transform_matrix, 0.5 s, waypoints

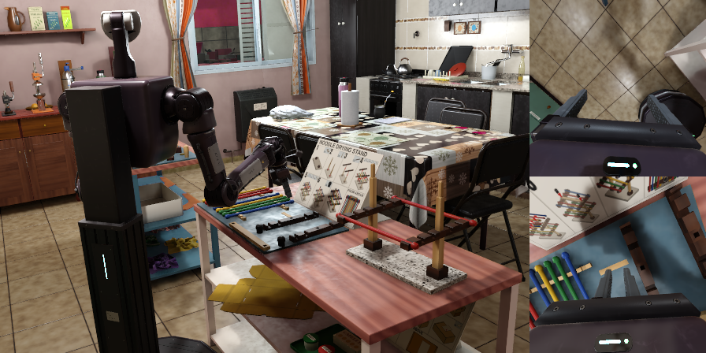R 490 -381 111, 18 -19 -97, -86 -50 -6, 21. L 386 462 65, 13 9 -99, 0 -100 -9, 110. Base. Camera -1305 -993 725, 89 35 -27, 35 -93 -5
right matrix: 0.476 -0.862 0.175 0.490 -0.842 -0.504 -0.191 -0.381 0.253 -0.057 -0.966 0.111; gripper: 0.021
left matrix: 0.992 0.005 0.125 0.386 -0.006 -0.996 0.086 0.462 0.125 -0.086 -0.988 0.065; gripper: 0.110
base: 0.000 0.000 0.000

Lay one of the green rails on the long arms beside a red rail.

right matrix: 0.752 -0.650 0.110 0.563 -0.643 -0.760 -0.093 -0.232 0.144 -0.001 -0.990 0.074
left matrix: 0.992 0.005 0.125 0.386 -0.006 -0.996 0.085 0.463 0.125 -0.085 -0.988 0.065
